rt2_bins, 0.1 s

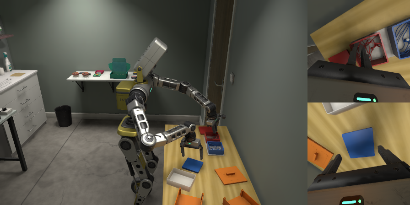R 428 -282 876, 15 -5 -99, -94 31 -15, 110. L 593 58 873, 25 10 -96, -49 -85 -21, 14. Base. Camera 393 -1514 1801, -15 90 -41, 99 17 -1

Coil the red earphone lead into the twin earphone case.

0 128 128 128 128 128 128 0 128 128 136 128 128 128 222 128 128 128
